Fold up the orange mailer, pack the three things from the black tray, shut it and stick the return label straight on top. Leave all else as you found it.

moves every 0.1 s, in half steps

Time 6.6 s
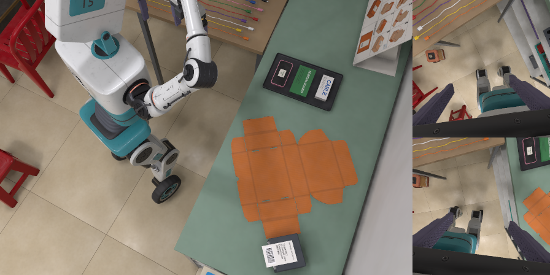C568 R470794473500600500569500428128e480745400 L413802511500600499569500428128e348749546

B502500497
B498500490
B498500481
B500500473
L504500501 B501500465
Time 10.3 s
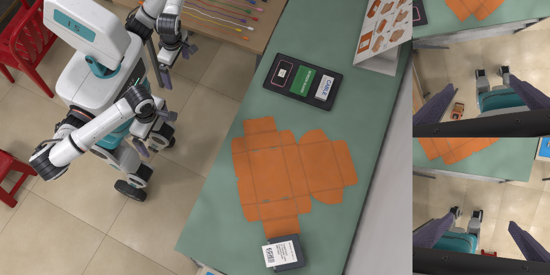C568 R442794370500600500458500409128e379745333 L457802436499600499459499409128e468749510

L490508478492490512500
L486510471488486517500
L481512460485482522500
L478512451483476528500
L476510442481470534500
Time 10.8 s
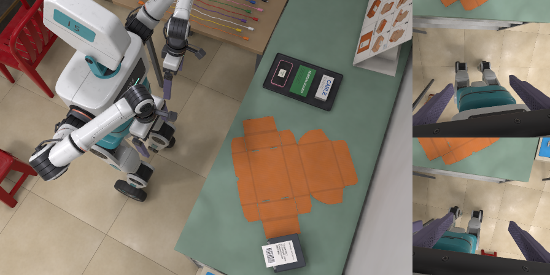C568 R442794370500600500458500409128e379745333 L452805426480597484478480404128e472753510

L477504434479464541500
L477498426479458548500
L483492419479452552500
L496484413482448557500
L510478409484442564500
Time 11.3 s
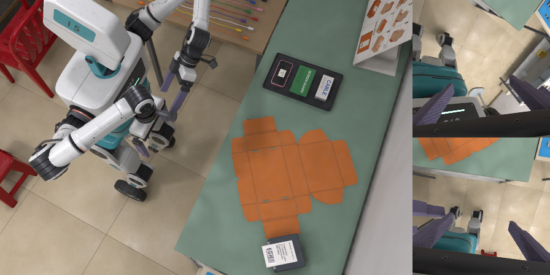C568 R442794370500600500458500409128e379745333 L449803404452574453534466412128e480763510

L529472408484436570500
L552472409486432577500
L578476413491428583500
L604484422494426586500
L623492430496424591500
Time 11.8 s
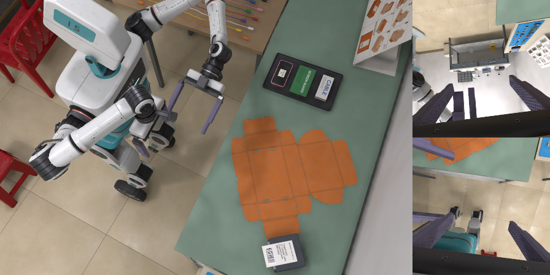C568 R442794370500600500458500409128e379745333 L468797381457531415590512458128e487777512

L638502441499424598500
L654520458499422602500
L665542476499422604500
L653530487494428611500
L635508492488434618500
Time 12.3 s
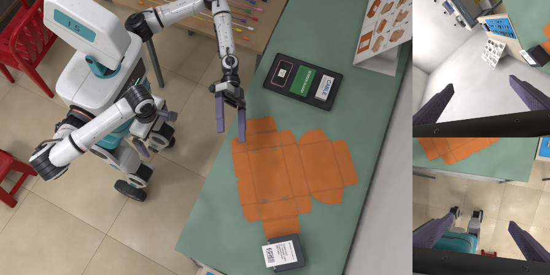C568 R442794370500600500458500409128e379745333 L505802373501509400554584508128e491791513

L621510500484438619500e508526488
L612530512482438618500e507526490
L602550524480440615500e507528490
L586570533482442610500e506524487
L570582539484442604500e506526489
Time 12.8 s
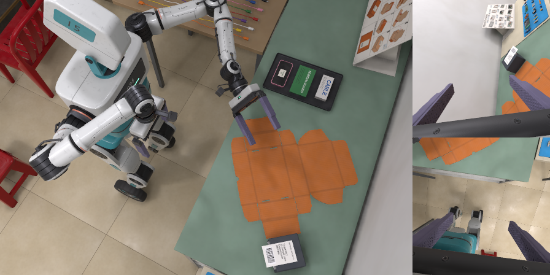C568 R442794370500600500458500409128e379745333 L536815378546522414439578488128e492797510

L549590543486444598500e506526489
L530596545486444590500e504518487
L515598547491446583500e504520489
L500592546492448577500e503520490
L490582545495452570500e502514492
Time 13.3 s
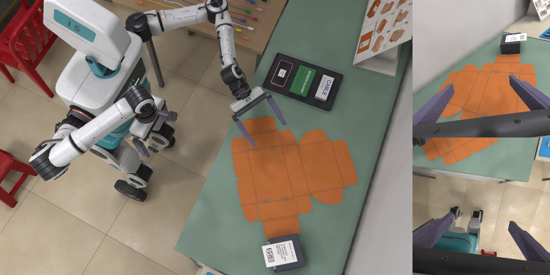C568 R442794370500600500458500409128e379745333 L541841391553556436419511443128e493804508

L479578541498456560500e503516490
L473568538500460552500e502510492
L473558533502466547500e501508496
L474546530503470539500e501506498
L475536526503476530500e501508498
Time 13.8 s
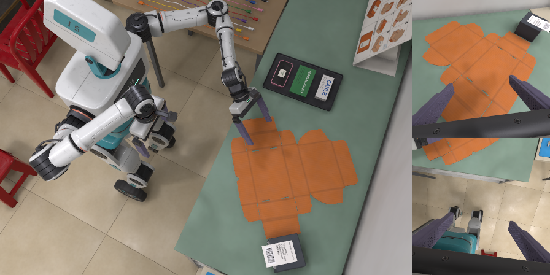C568 R442794370500600500458500409128e379745333 L534857400542577452445480419128e494807506

L479526519502482521500
L486518512502488515500
L492510506501494509500
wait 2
L500500500
hold
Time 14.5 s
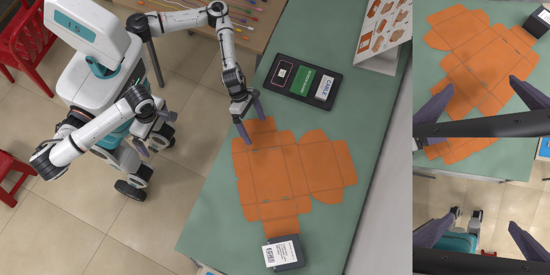C568 R442794370500600500458500409128e379746334 L531860402537582456453476415128e494808506

R503502505504502499500
R507504513508504500500
R510506520513506500500
R514508528519508500500
R516508535523512501500e517518478
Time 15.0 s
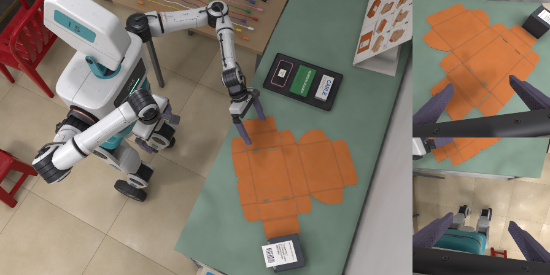C568 R444795374500600510454509412128e381747332 L531860402537582456453476415128e494808506

R520506542529514503500e523524474
R525504548535518503500e521528473
R527500553541522504500e521534473
R531492556544526507500e522538471
R534484557549530511500e524544470
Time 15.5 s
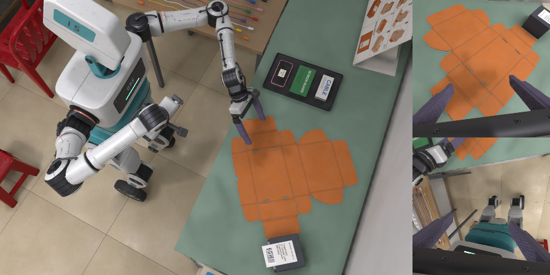C568 R452795389501589546435536432128e387755325 L531860402537582456453476415128e494808506

R539476556554532515500e523550467
R543466549559536521500e521556467
R551456539563540526500e519562466
R557446526566542531500e515564467
R564440510570544539500e512568468
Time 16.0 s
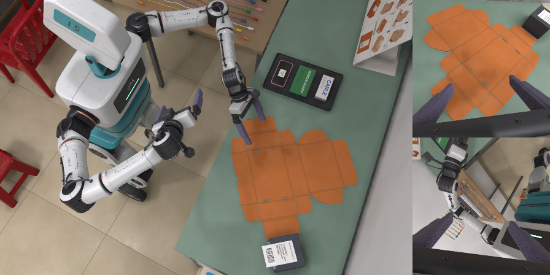C568 R466783400509551585410540486128e393770317 L531860402537582456453476415128e494808506

R573436489572546544500e508574469
R581436463575546549500e501580469
R589440436579544554500e498584472
R594452408583544557500e489580476
R599468378584544560500e484582478
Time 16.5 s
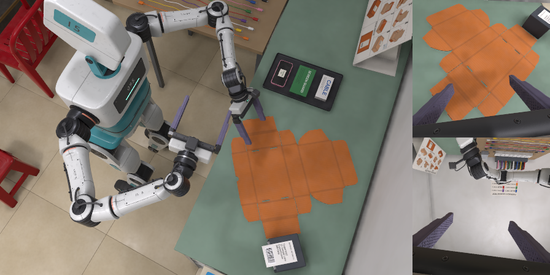C568 R489768384538494592409481536128e393791309 L531860402537582456453476415128e494808506

R599486351587542563500e474578481
R603512321596542568500e473576485
R616540291612542577500e477576493
R626572280627542582500e490562499
R621610295632540579500e507546504
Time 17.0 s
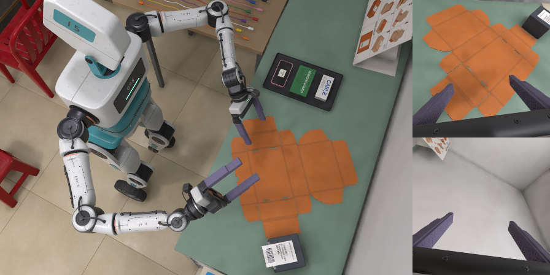C568 R517775336580465549457410506128e389810306 L531860402537582456453476415128e494808506

R608646324627536576500
R589674358622532572500
R567692393618532566500
R548698435608530563500
R532694477600528563500
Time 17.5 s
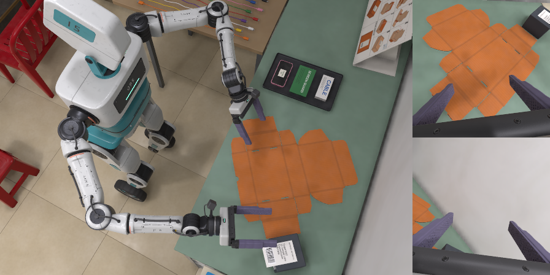C568 R539828300599510496501453412128e396817309 L531860402537582456453476415128e494808506

R521680513592526560500
R510660541582526559500
R503626556569524555500e559498531
R505580558553520546500e559488533
R511532552533516535500e556490536
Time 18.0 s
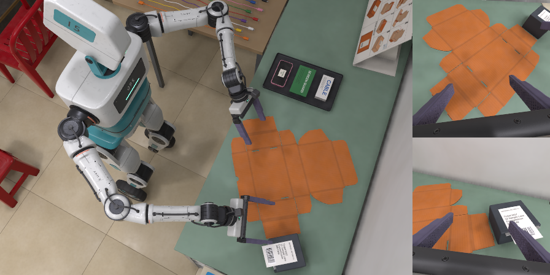C568 R541861312582558498487516402128e410817317 L531860402537582456453476415128e494808506

R515502545518512529500e554496540
R516486535510510522500e550500541
R512484527507508519500e546498540
R507490523507508519500e540496540
R501496523507508517500e535496534
